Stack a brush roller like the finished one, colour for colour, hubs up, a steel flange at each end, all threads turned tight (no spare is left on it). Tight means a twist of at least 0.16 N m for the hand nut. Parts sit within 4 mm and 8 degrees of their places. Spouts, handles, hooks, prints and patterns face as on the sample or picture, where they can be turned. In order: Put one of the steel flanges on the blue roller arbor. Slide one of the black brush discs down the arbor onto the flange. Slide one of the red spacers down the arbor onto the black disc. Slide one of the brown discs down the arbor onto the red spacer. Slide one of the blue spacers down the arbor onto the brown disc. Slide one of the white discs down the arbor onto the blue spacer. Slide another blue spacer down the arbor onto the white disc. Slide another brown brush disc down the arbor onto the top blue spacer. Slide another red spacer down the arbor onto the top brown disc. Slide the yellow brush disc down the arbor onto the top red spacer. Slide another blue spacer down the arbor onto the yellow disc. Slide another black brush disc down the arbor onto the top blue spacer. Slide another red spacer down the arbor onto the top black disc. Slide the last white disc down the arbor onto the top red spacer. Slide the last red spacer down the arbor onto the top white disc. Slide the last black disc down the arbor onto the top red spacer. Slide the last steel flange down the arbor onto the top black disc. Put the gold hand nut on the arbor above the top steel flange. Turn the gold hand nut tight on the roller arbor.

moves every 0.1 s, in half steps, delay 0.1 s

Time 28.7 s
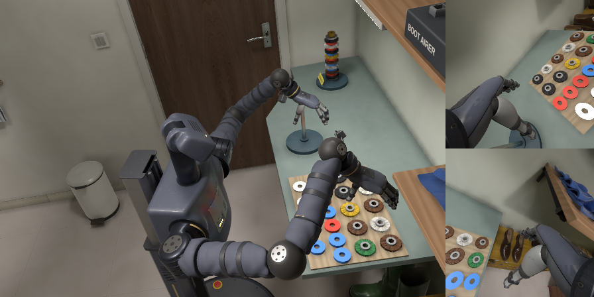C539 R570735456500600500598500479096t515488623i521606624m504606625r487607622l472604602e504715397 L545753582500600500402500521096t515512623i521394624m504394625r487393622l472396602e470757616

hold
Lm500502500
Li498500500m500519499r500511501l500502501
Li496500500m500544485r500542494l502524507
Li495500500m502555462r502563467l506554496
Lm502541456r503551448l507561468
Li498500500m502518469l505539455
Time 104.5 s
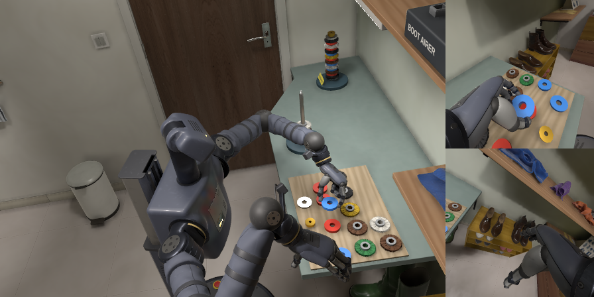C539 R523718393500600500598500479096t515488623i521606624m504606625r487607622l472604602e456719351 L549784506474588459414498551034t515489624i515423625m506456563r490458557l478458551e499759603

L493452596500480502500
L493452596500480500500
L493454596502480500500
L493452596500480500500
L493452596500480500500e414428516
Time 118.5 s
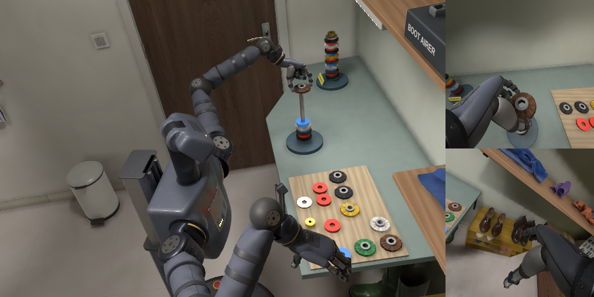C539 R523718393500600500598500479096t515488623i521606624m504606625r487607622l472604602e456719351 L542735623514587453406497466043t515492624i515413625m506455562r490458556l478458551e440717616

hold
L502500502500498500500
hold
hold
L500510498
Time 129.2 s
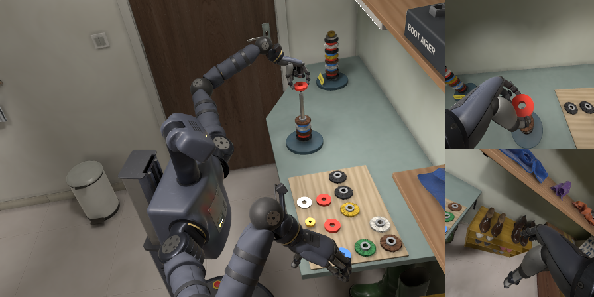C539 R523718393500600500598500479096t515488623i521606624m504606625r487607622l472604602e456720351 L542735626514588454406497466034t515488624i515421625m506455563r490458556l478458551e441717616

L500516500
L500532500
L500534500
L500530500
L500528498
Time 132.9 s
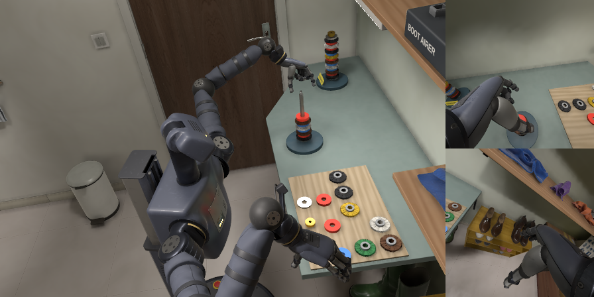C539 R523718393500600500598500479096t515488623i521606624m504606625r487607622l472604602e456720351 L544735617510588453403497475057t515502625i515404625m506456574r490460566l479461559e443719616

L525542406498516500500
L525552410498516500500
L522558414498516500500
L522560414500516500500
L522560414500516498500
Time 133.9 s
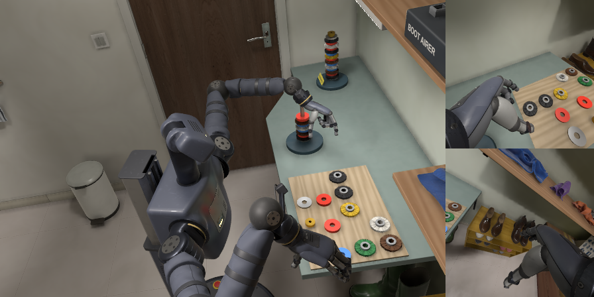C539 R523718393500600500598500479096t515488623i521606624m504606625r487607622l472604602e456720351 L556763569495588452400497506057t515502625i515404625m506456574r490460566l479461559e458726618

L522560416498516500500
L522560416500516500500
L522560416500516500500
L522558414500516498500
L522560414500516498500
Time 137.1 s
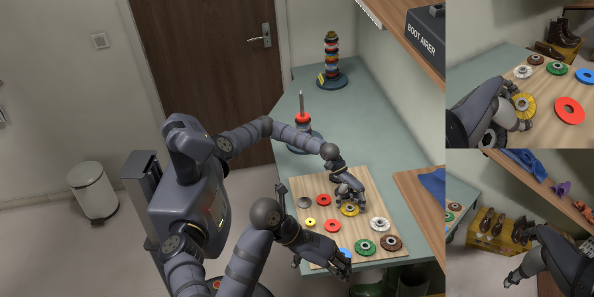C539 R523718393500600500598500479096t515488623i521606624m504606625r487607622l472604602e456720351 L570809515478587457409497541045t515494625i515413625m506456571r490460563l479461556e499765601

L500482500t501488500m500500497l500500498
L500462502500498500500m500500497r500500497l500500498
L496434516500496500500e492468517
L491416533500492500500m500500497r499499497l500499498e481452528
L482418559500484500500
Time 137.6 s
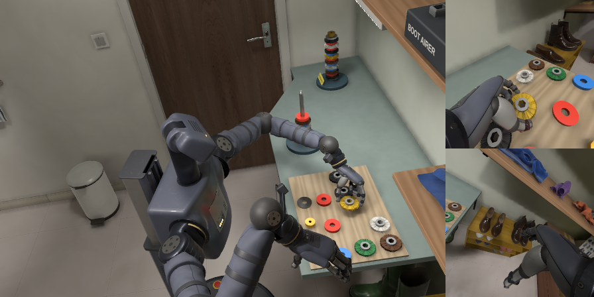C539 R523718393500600500598500479096t515488623i521606624m504606625r487607622l472604602e456720351 L569799518479587456408497539045t515495625i515414626m506456567r491460559l479460553e499762603

L476430580500478500500m500500497l500499498
L475436592500474500500m500499498r500499498
L475436592500474502500
L475436590500474502500
L475438590500476500500
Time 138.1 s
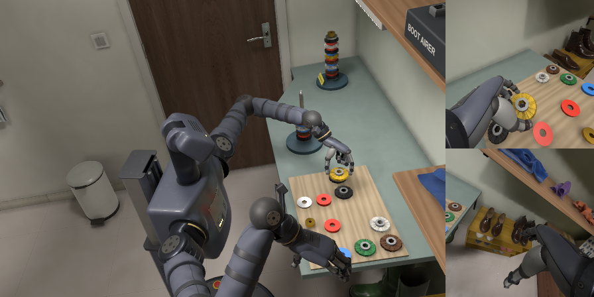C539 R523718393500600500598500479096t515488623i521606624m504606625r487607622l472604602e456720351 L563781540489588453402497518045t515495625i515414626m506455563r490458556l478459551e483744614

L475438592500476500500
L475438592500474500500
L475438590500474500500
L475438590500476500500e428458499
L475438592500476502500
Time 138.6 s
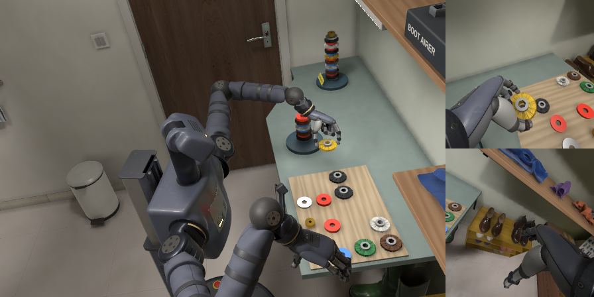C539 R523718393500600500598500479096t515488623i521606624m504606625r487607622l472604602e456720351 L557764564501588452400498494045t515495625i515414626m506455563r490458556l478459551e461726618

L477438592500474502500
L475440590500474500500
L475438590500474500500
L475438590500476500500
L475440592500476500500
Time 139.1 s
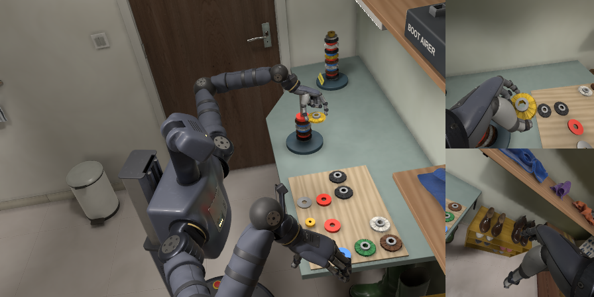C539 R523718393500600500598500479096t515488623i521606624m504606625r487607622l472604602e456719351 L551747589512587453405497470045t515495625i515414626m506455563r490458556l478459551e444718616

L475448594500474500500t500487500m500500499r500499500l500499500
L475456598502472500500
L472468602502474500500
L472482600500474500500
L478494582500478500500
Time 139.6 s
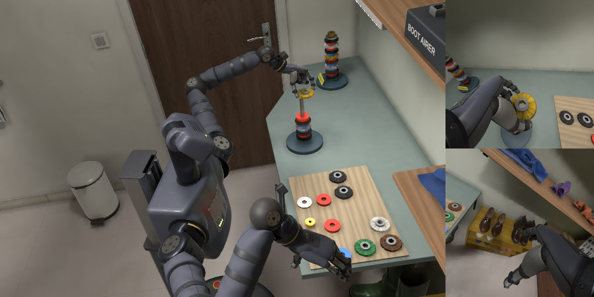C539 R523718393500600500598500479096t515488623i521606624m504606625r487607622l472604602e456719351 L545735615523587457414497448045t515495625i515414626m506455563r490457556l478458551e436714614

L484502561500486502500
L493502531502492500500
hold
L500500498500500500500
hold
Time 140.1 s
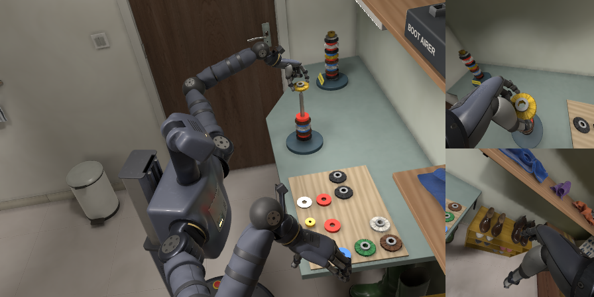C539 R523718393500600500598500479096t515488623i521606624m504606625r487607622l472604602e456719351 L542735626527587460420497440045t515495625i515414626m506455563r490457556l478458551e433714613

L500500500
L500502500
L500516500
L500532498500498500500
L500536498
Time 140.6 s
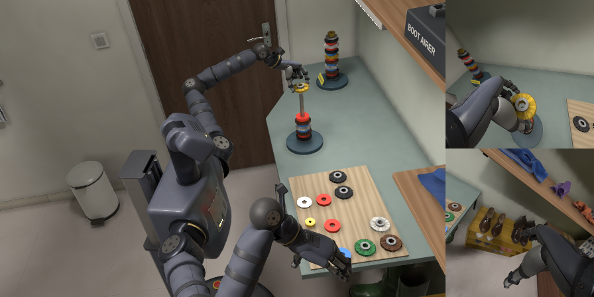C539 R523718393500600500598500479096t515488623i521606624m504606625r487607622l472604602e456719351 L542738626527587459420497440045t515495625i515414626m506455563r490457556l478458551e433715613

L500534500
L500536500
L500542500
L498566500
L498588500
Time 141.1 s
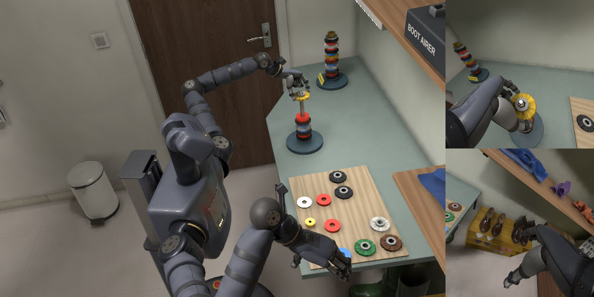C539 R523718393500600500598500479096t515488623i521606624m504606625r487607622l472604602e456719351 L542747626527587459420497440045t514495625i514414626m506455563r490457556l478458551e432717613

L500596500
L500588500
L500562500
L500536500
L500516498
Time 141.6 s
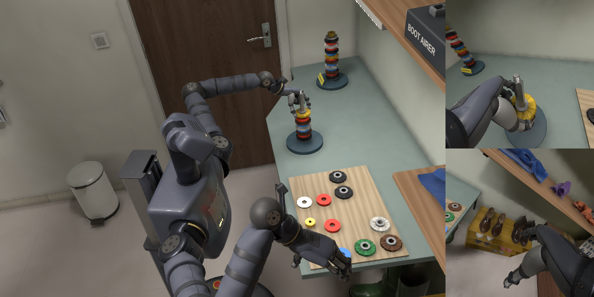C539 R523718393500600500598500479096t515488623i521606624m504606625r487607622l472604602e456719351 L542770626527587459420497440045t514495625i514414626m506455563r490457556l478458551e431720614

L498506498
hold
hold
L500496500t501490500i501510500
Lt500497500i500503500
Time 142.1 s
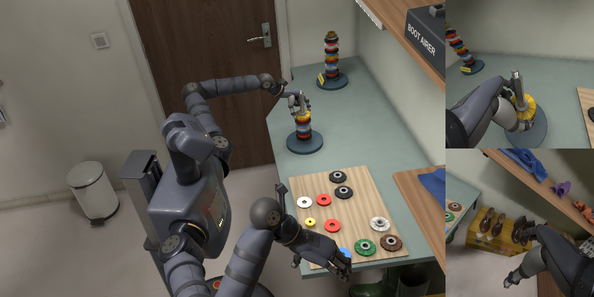C539 R523718393500600500598500479096t515488623i521606624m504606625r487607622l472604602e456719351 L542772626527587460420497440045t514495625i514414626m506455563r490457556l478458551e431721614

Lt500501500i500499500
Lt500502500i500498500
Lt500503500i500497500
Lt500504500i500496500
Li500495500m500501505r500501502l501502502
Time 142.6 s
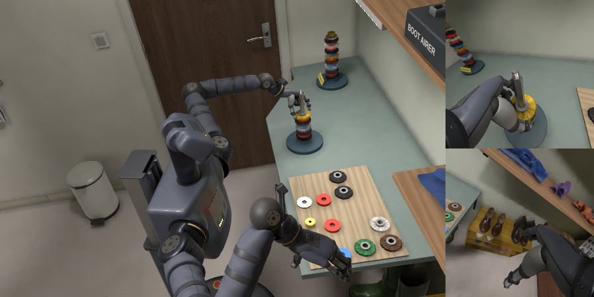C539 R523718393500600500598500479096t515488623i521606624m504606625r487607622l472604602e456719351 L542771626527587460420497440050t514498625i514410626m506455563r490457556l478458551e431720614

L498484500t501503500m500501506r500502506l500501503
L498458500i501497500m500500506r500502506l501502506
L500428500m500500506r500501503l500501503
L500406500m500500506r500500502l501502503
L498394502r500500502l500501503
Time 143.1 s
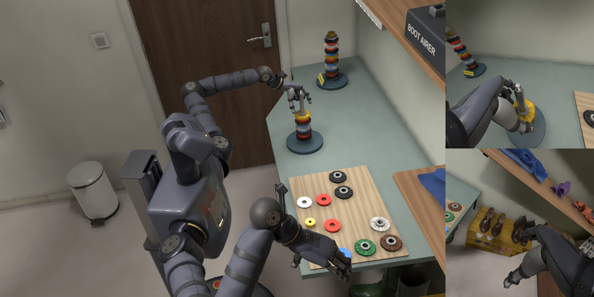C539 R523718393500600500598500479096t515488623i521606624m504606625r487607622l472604602e456719351 L542760626527587460420497440055t515501625i515405626m506456571r490460562l479460556e431719614

L498390502r500500503
L499402486500510500500
L500422460500524500500r500500502l500500501e516492502
L499456432500534500500t500496500i500504500
L497492407500536500500
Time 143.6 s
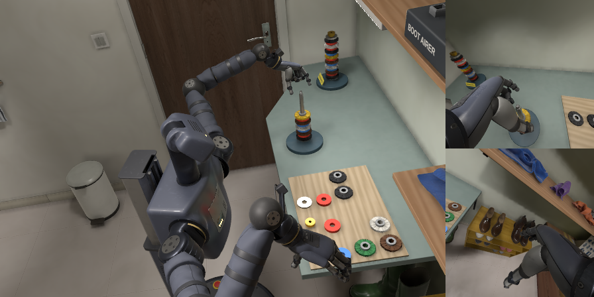C539 R523718393500600500598500479096t515488623i521606624m504606625r487607622l472604602e456720351 L541735621523587457414497449055t515501625i515405626m506456574r490460565l478461559e433716614

L496518397500534500500t500496500i500504500
L496530397500530500500t500496500i500504500
L496540399498530500500i500504500
L495546401498530500500t500498500i500502500
L497548401500530500500t500496500i500504500
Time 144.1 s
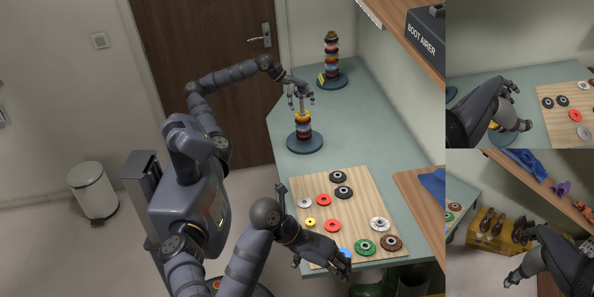C539 R523718393500600500598500479096t515488623i521606624m504606625r487607622l472604602e456720351 L540742593509588452403497477045t515495625i515412626m506456574r490460566l478461559e434719615

L497548401500530500500t500500499i500499500
L497548403498530500500t500501500
L497548403498530500500
L495550403500530500500
L495550403500530500500
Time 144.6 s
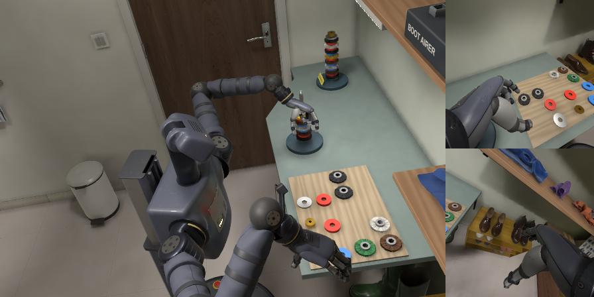C539 R523718393500600500598500479096t515488623i521606624m504606625r487607622l472604602e456720351 L538755567495587452400497505046t515495625i515412626m506456574r490460566l478461559e439723617

L497548401500530500500
L497548401500530500500
L497548401500530500500
L495548403500530500500
L495548401498530500500
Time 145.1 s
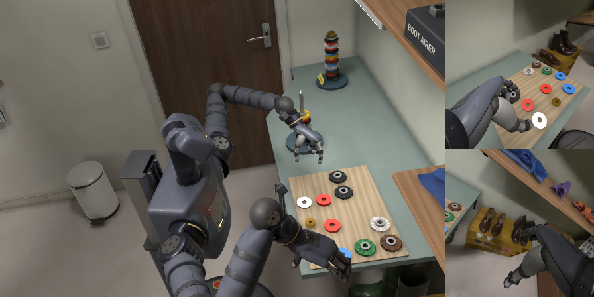C539 R523718393500600500598500479096t515488623i521606624m504606625r487607622l472604602e456720351 L536768540482588455406497533046t515495625i515411626m506456574r490460566l478461559e456728619

L497548401498530500500
L497548401500530500500
L495548401500530500500
L495548401500528500500
L495550401500528500500
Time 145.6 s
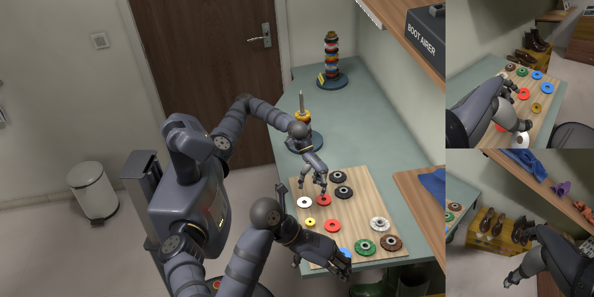C539 R523718393500600500598500479096t515488623i521606624m504606625r487607622l472604602e456720351 L535782514469587462419497558046t515495625i515411626m506456574r490460566l478461559e482743614

L497548401500530498500e592560441
L495548401500530498500e587556430
L495546401500530500500
L495548403500528500500
L496542417500524498500
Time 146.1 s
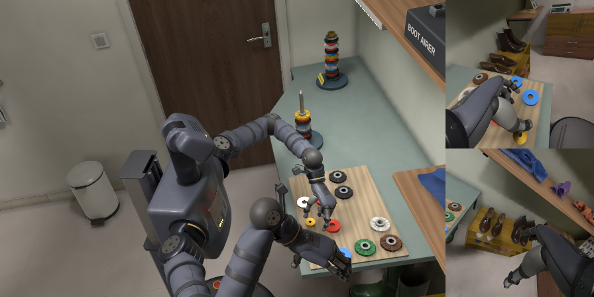C539 R523718393500600500598500479096t515488623i521606624m504606625r487607622l472604602e456720351 L533795488460587472438497578046t515495625i515411626m506456574r490460566l478461559e507760597

L496532437500520500500
L498518462498512500500
hold
hold
hold
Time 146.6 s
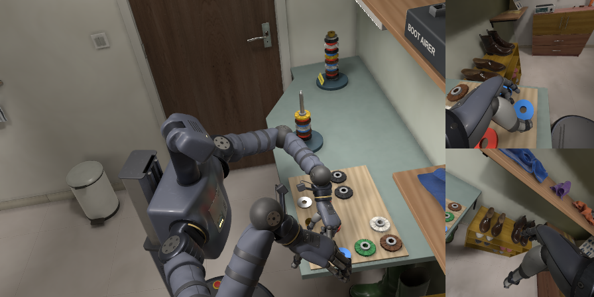C539 R523718393500600500598500479096t515488623i521606624m504606625r487607622l472604602e456720351 L532801476457587477448497586046t515495625i515411626m506456574r490460566l478461559e516768584

L500500500
L500504500
L498520500
L498536500
L500538500
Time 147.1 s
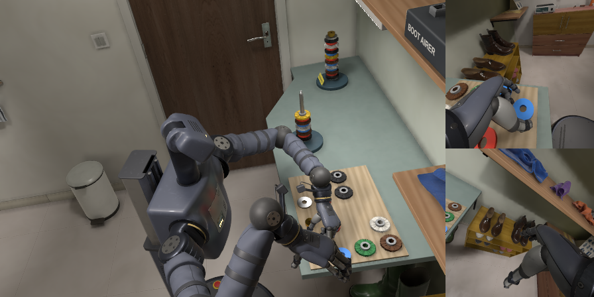C539 R523718393500600500598500479096t515488623i521606624m504606625r487607622l472604602e456720351 L532804476457587477448497585046t515495625i515411626m506456574r490460566l478461559e515769584

L502532500t500496500i500504500
L500518500
L498508502i500504500
Lt500497500i500504500
L500500500t500497500i500504500
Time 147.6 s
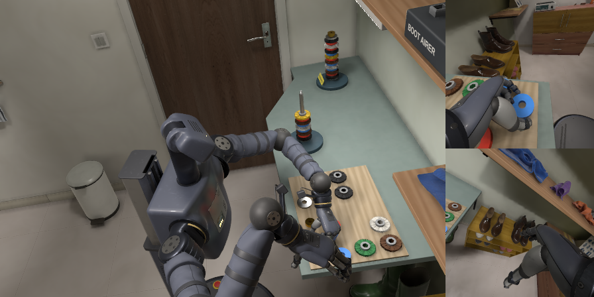C539 R523718393500600500598500479096t515488623i521606624m504606625r487607622l472604602e456720351 L532809476457587477448497585041t515491625i515415626m506456574r490460566l478461559e514771584

Lt500497500i500504500
Lt500497500i500505500
Lt500497500
Lt500499500i500502500
Lt500494499i500506499m500500499r500500499l501499499
Lt500489499i500510499m500500497r500500497l501500497
Lt501488499i501511499l501500497
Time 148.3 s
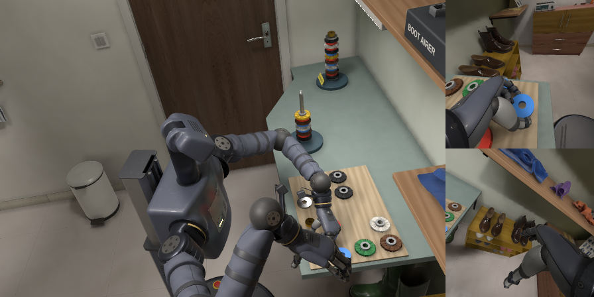C539 R523718393500600500598500479096t515488623i521606624m504606625r487607622l472604602e456720351 L532809476457587477448497585036t515489625i515419626m506456574r490460566l479461559e514771584

Lt501487499i501513499m500500497r500500497l501500497
L500496500t501487499m500500497r500500497l501500497
L500480500m500500497r500500497
L500460504m500500497r500500497l500500498
L500436518500496500500
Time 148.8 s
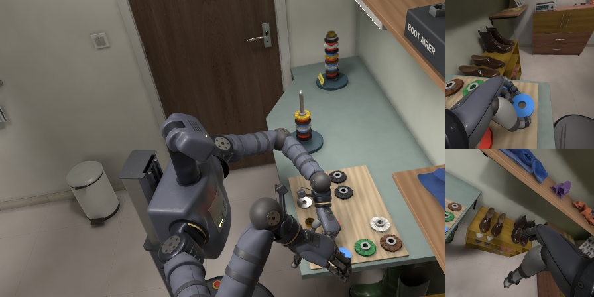C539 R523718393500600500598500479096t515488623i521606624m504606625r487607622l472604602e456720351 L532808476457587477448497585034t515488624i515420626m506456569r490460561l480461555e514771584

L502422538500490500500m500500497r500499497l500499498
L504428567500482500500e468448561
L503442591500476500500m500500497e444444579
L504450601500474500500m500499497r499499499l500499499e428444581
L504454601500474502500
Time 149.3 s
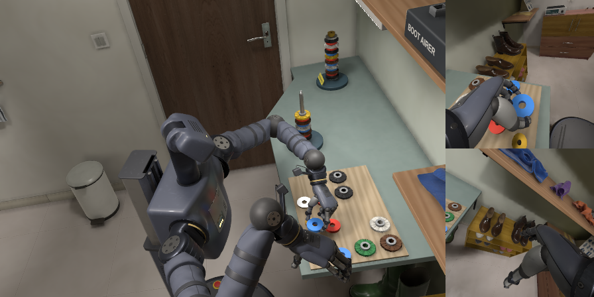C539 R523718393500600500598500479096t515488623i521606624m504606625r487607622l472604602e456720351 L533790489461588471438498578034t515488624i515420626m506456565r491459557l479460552e508760596

L505454599500474502500
L505454599502476500500t500487498r500499499l500499499
L505452599502476500500
L504452601500474502500
L502454601500474500500
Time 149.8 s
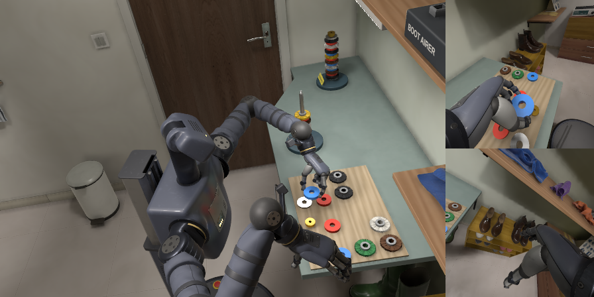C539 R523718393500600500598500479096t515488623i521606624m504606625r487607622l472604602e456719351 L535778516469588463421497561035t515488624i515420626m506455563r490458556l478458551e484744614

L505454599500474500500
L505454599500474500500e410456512
L505452599500474500500e417464504
L504452601500474502500
L504452601500474502500
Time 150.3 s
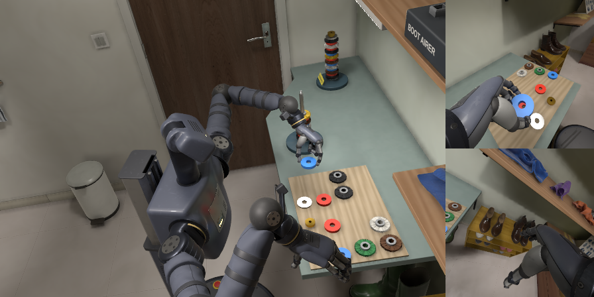C539 R523718393500600500598500479096t515488623i521606624m504606625r487607622l472604602e456720351 L537765543479587456408498539035t515488624i515420626m506455563r490458556l478458551e459729619

L505454599500474500500
L505454597502474500500
L505454599502474500500
L505454599500474500500
L505452599500474500500
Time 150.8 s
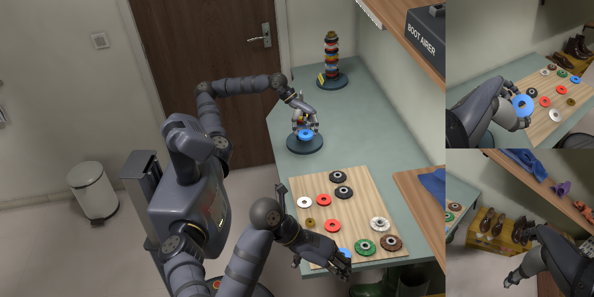C539 R523718393500600500598500479096t515488623i521606624m504606625r487607622l472604602e456720351 L538752569490588453401497515035t515488624i515420626m506455563r490458556l478458551e443723617

L505452599500474500500
L505454599500474500500
L505456599502474500500
L504462601502474500500
L504472603500472500500
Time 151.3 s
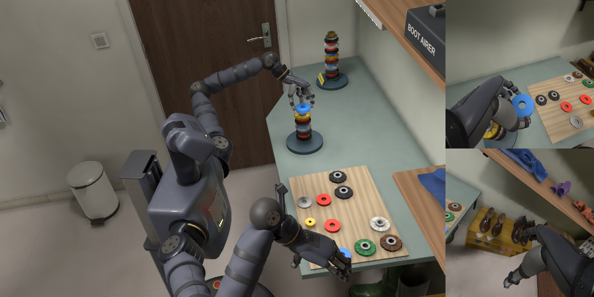C539 R523718393500600500598500479096t515488623i521606624m504606625r487607622l472604602e456720351 L540740596502587451400497491035t515488624i515420626m506455563r490458556l478458551e439721616

L506482605500472500500
L504490601500474500500
L504498581500480500500
L503502557502486500500
L501502528
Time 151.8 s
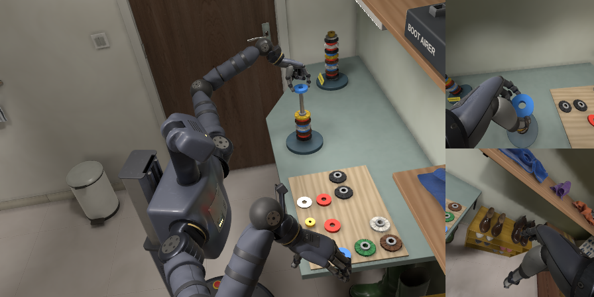C539 R523718393500600500598500479096t515488623i521606624m504606625r487607622l472604602e456720351 L542735623513587453405497468035t515488624i515420626m506455563r490458556l478458551e440720616

hold
hold
hold
L500516500
L500532500
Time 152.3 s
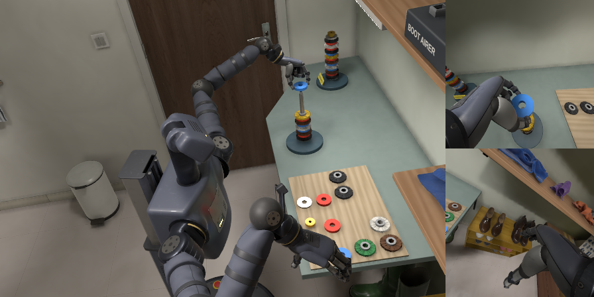C539 R523718393500600500598500479096t515488623i521606624m504606625r487607622l472604602e456720351 L542735626515588454406497465035t515488624i515420626m506455563r490458556l478458551e441720616

L500536498
L500532500
L498532500
L498536500
L500554500
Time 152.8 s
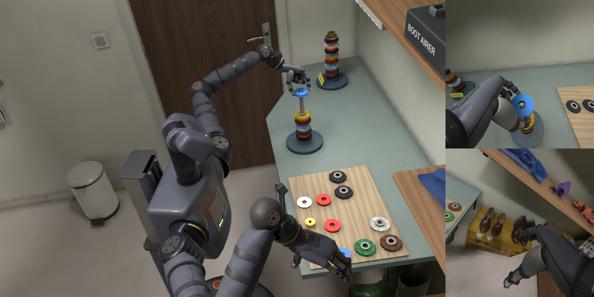C539 R523718393500600500598500479096t515488623i521606624m504606625r487607622l472604602e456720351 L542744626515587454406497465035t515488624i515420626m506455563r490458556l478458551e439722616

L500574500
L500582500
L500576500
L500556500
L500534500
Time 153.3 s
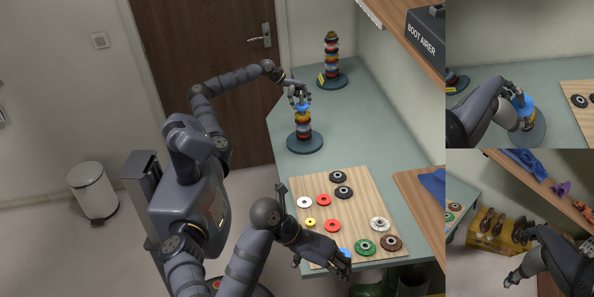C539 R523718393500600500598500479096t515488623i521606624m504606625r487607622l472604602e456720351 L542763626515587454406497466035t515488624i515420626m506455563r490458556l478458551e436725617

L498516498
hold
L500500500
hold
Lt500491500i501510499
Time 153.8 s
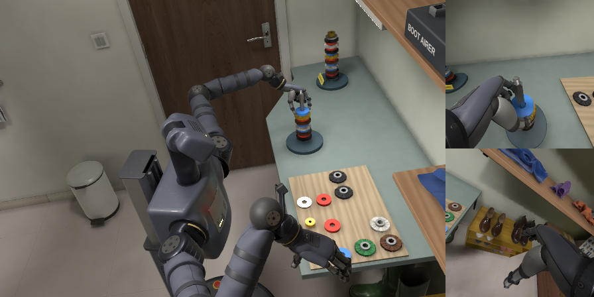C539 R523718393500600500598500479096t515488623i521606624m504606625r487607622l472604602e456720351 L542767626515588454406498465035t515487624i515420626m506455563r490458556l478458551e436726617

L500498500t500497500i500503500
Lt500501500i500499500
L500498500t500502500i500498500
Lt500503500i500497500
Lt500504500i500496500
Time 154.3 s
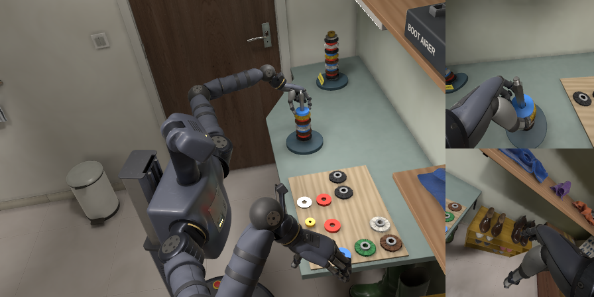C539 R523718393500600500598500479096t515488623i521606624m504606625r487607622l472604602e456720351 L542767626515588454406497465038t515489624i515418626m506455563r490458556l478458551e436726617

Lt500504500i500494500m500501505r500500503l500502504
Lm500501506r500501504l500501503
L500486500t500507500i500493500m500500506r500502507l500502506
L500460500t500508500i500492500m500500506l500501503
L498432502m500500505r500500504l500500502
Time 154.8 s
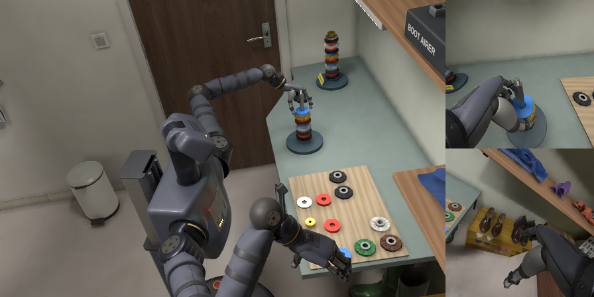C539 R523718393500600500598500479096t515488623i521606624m504606625r487607622l472604602e456720351 L542766626515588454406497465046t515495624i515411626m506456568r490459561l478460554e436726617

L498408502m500501504r500500502l501500502
L500394500r500500502
L502390496500502502500m500500501
L511412473498508500500r500500501l500500502e528480501
L524450438498512500500e524484500
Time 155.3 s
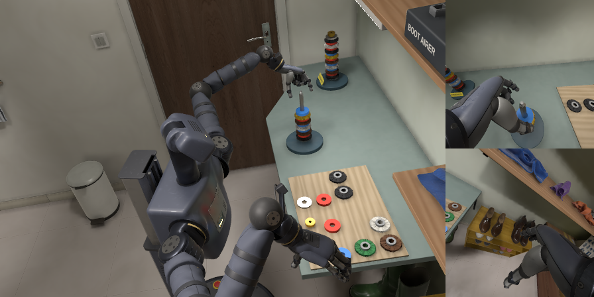C539 R523718393500600500598500479096t515488623i521606624m504606625r487607622l472604602e456720351 L542742626514588454406497466055t515501624i515405626m506457574r490460565l479461558e440722617

L534492415500514500500e522496502
L537528409500514500500
L534556415500512500500
L529574424500510500500
L527580432498510500500
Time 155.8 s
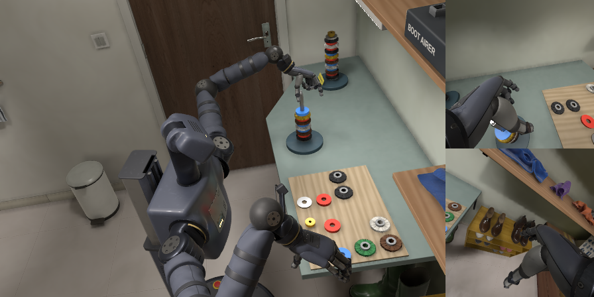C539 R523718393500600500598500479096t515488623i521606624m504606625r487607622l472604602e456720351 L550742606508588453403497477055t515501624i515405626m506456574r490460566l479461560e445721617

L526584434498512500500
L526586434500512500500
L526586436500512498500
L524586436500510498500
L524586436500510500500
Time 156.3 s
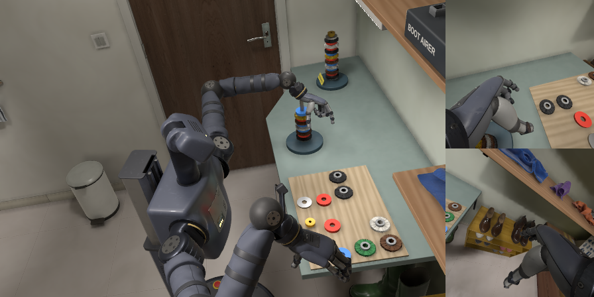C539 R523718393500600500598500479096t515488623i521606624m504606625r487607622l472604602e456720351 L556762590504587452401497486055t515501624i515405626m506456574r490460566l479461560e452724618

L524586436500512500500
L526586436500512500500
L526586438500510500500
L524584438500510500500
L521574444500510500500
